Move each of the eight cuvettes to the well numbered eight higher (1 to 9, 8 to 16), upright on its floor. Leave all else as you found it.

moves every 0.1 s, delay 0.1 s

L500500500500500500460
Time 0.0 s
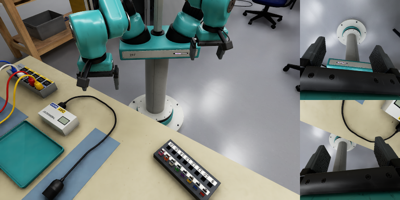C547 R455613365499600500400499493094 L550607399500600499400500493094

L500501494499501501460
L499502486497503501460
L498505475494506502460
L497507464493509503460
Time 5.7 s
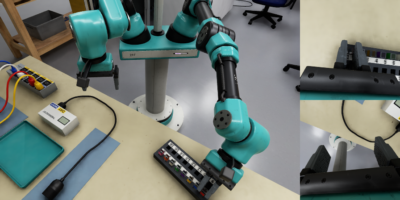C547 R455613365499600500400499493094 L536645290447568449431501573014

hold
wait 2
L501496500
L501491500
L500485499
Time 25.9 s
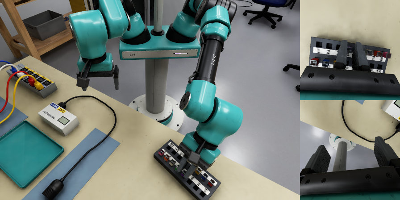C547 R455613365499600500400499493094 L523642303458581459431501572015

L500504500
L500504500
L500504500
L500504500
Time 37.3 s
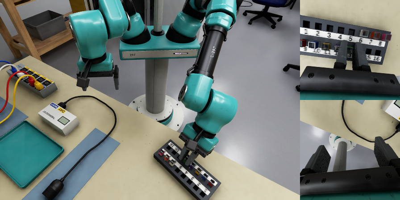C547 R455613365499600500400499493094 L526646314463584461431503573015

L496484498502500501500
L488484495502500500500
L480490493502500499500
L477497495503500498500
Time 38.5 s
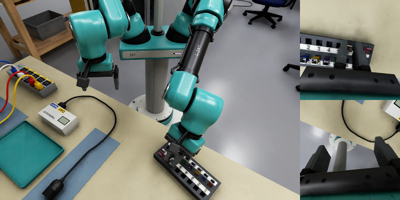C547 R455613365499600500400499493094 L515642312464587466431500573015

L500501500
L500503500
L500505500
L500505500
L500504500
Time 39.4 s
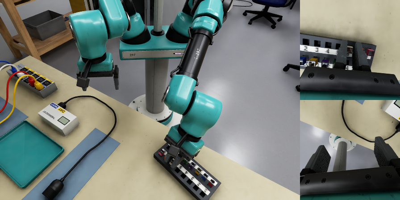C547 R455613365499600500400499493094 L515645312464587466431500573015

hold
L500500500500500500485
hold
hold
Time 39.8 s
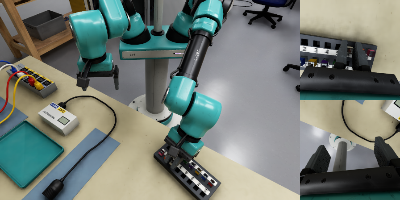C547 R455613365499600500400499493094 L515646312464587466431500573012

hold
hold
hold
L500495500
L500490500
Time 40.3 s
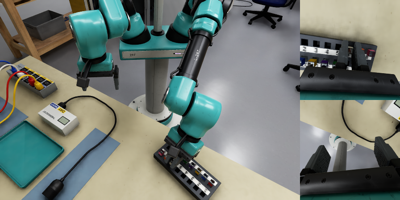C547 R455613365499600500400499493094 L515646312464587466431500573012

L500485500
L501484501
L506488507496500500500
L511494513493500500500
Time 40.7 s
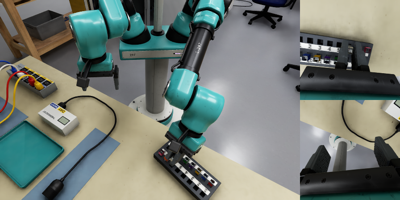C547 R455613365499600500400499493094 L515639312464586465431501573012

L514498516492500500500
L514502516492500499500
L510504511494500499500
L505504506
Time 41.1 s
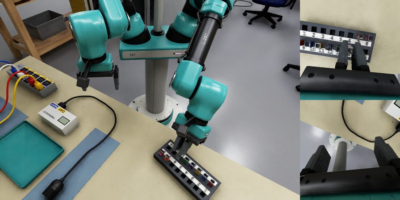C547 R455613365499600500400499493094 L521639319464582455431510572012

L502502502499500500500
hold
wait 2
L500501500
L500503499501500501500
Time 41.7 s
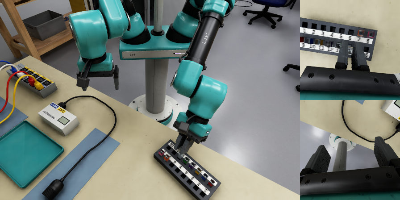C547 R455613365499600500400499493094 L522640319464581453431511572012

L500503500
L500502502
L500501502501500500500
L500502500502500499500
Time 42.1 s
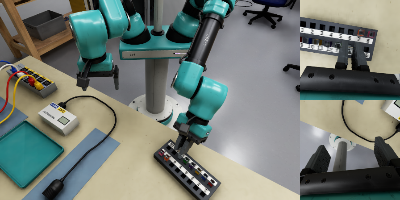C547 R455613365499600500400499493094 L522641320464581454431510572012

L500504499504500499500
L500504498506500499500
L500505497506500500500
L500504498506500500500
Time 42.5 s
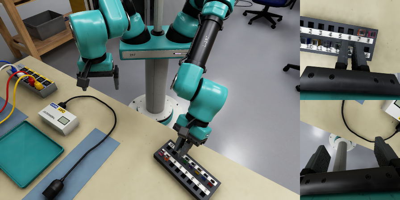C547 R455613365499600500400499493094 L522642319464584458431507572012

L500504498505500500500
L500504498503500500500
L500505499502500501500
L500505499
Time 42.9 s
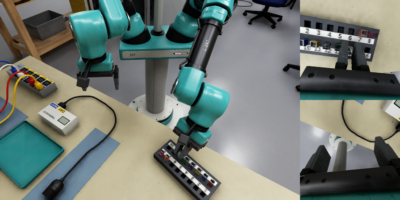C547 R455613365499600500400499493094 L522644318465587465431501573012

L500505500501500500510
L500504500500500499503
hold
hold
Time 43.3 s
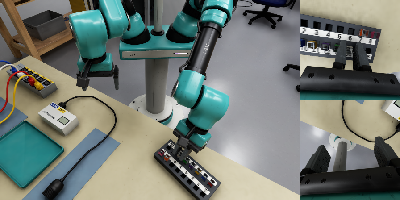C547 R455613365499600500400499493094 L521646318464587466431500573019

L499499500
hold
L500500500
hold
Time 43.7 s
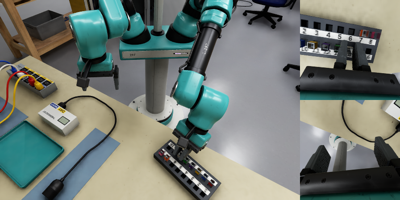C547 R455613365499600500400499493094 L522646318465587466431501573015

L500500500
hold
hold
L499491499501500501500
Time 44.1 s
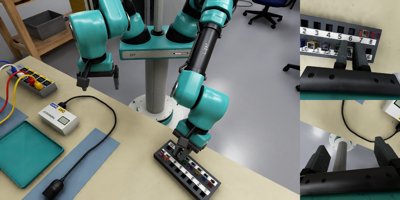C547 R455613365499600500400499493094 L522646318465587466431501573015

L497483498
L489484495501500499500
L480490493501500498500
L475496495502500498500
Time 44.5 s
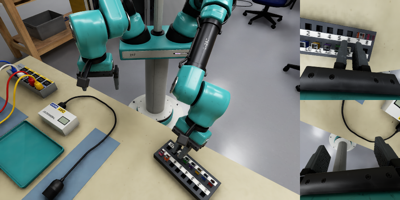C547 R455613365499600500400499493094 L519641317465587467431500573015

L477500498
L486504499
L495505499
L499505500
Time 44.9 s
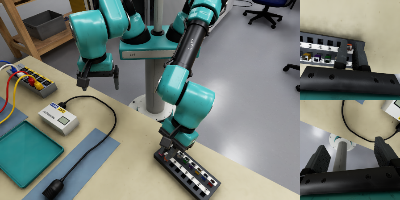C547 R455613365499600500400499493094 L511640316466589468431500572015

L500504500
hold
hold
hold
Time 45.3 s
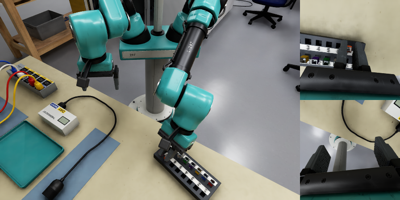C547 R455613365499600500400499493094 L510642316466589468431500573015

hold
L501501499
hold
L500500500
hold
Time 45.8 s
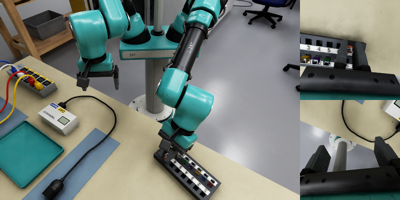C547 R455613365499600500400499493094 L510642315466588468431500573015

hold
L500501500
L500502500
L500504500
L500505500
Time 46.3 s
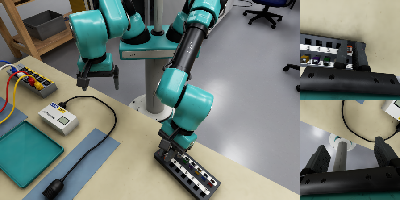C547 R455613365499600500400499493094 L510642316466588468431500573015

L500505500
L500504500
L500503500
L500504500
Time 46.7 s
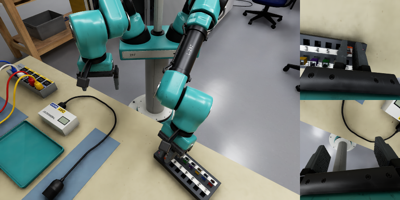C547 R455613365499600500400499493094 L510644316466588468431500573015

L500504500500500499485
L500503500
L500501500500500500500
hold
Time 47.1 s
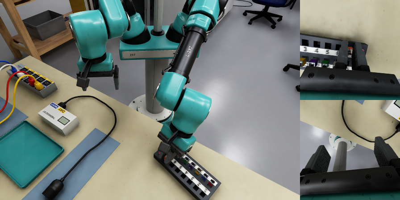C547 R455613365499600500400499493094 L510646315467589468431501573012

hold
hold
L500496500
L500491500
L500485500
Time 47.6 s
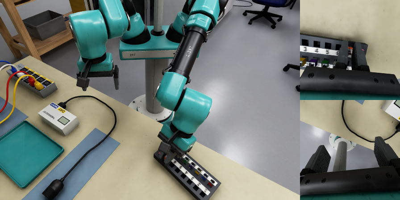C547 R455613365499600500400499493094 L510645316466589468431500573012

L501483501
L505487507496500500500
L510493513493500500500
L514497516492500500500
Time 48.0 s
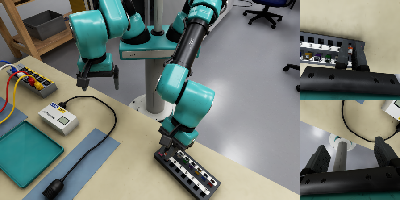C547 R455613365499600500400499493094 L511639317467588466431502573012

L515501515492500500500
L510503511494500500500
L504504506497500500500
L501503502
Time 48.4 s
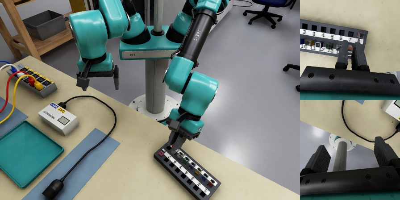C547 R455613365499600500400499493094 L517639323466583456431510572012

hold
hold
hold
L500501500500500499500
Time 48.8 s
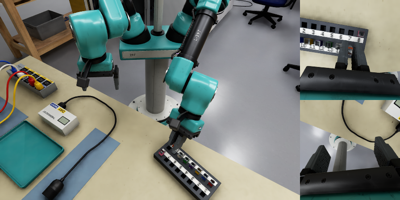C547 R455613365499600500400499493094 L517640323466583456431510572012

L500503500500499498500
L500503501
L500502502
L501501502501500500500
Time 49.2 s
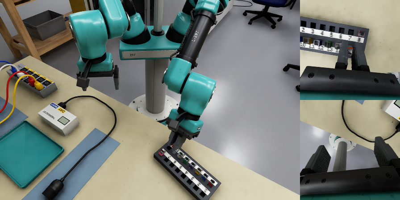C547 R455613365499600500400499493094 L517641323468584455431512571012

L501502500503500500500
L501504498506500500500
L500505497506500500500
L500505498505500500500
